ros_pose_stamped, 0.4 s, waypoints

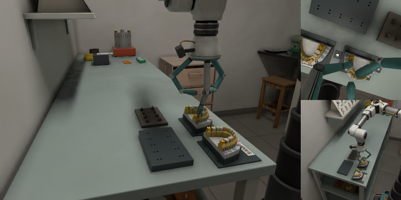R 382 -7 68, 0 0 -100, -10 -99 0, 8, tips 0 0 200, 13 8 146, -14 8 146. Base. Camera 606 518 311, -15 -92 -36, -99 16 -1
pose: {position: {x: 0.3824, y: -0.0074, z: 0.0683}, orientation: {x: 0.999, y: -0.052, z: 0.002, w: 0.000}}
gripper: {position: 0.0083}
thumb: {thumb_x: 0.0000, thumb_y: 0.0002, thumb_z: 0.1997}
index: {index_x: 0.0134, index_y: 0.0080, index_z: 0.1457}
middle: {middle_x: -0.0136, middle_y: 0.0082, middle_z: 0.1458}
base: {forward: 0.0000, left: 0.0000, turn_left: 0.000}

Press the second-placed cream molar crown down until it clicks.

pose: {position: {x: 0.3822, y: -0.0077, z: 0.0553}, orientation: {x: 0.999, y: -0.052, z: 0.001, w: 0.001}}
gripper: {position: 0.0085}
thumb: {thumb_x: 0.0000, thumb_y: 0.0003, thumb_z: 0.1999}
index: {index_x: 0.0135, index_y: 0.0081, index_z: 0.1456}
middle: {middle_x: -0.0137, middle_y: 0.0083, middle_z: 0.1457}
base: {forward: -0.0001, left: 0.0001, turn_left: 0.000}
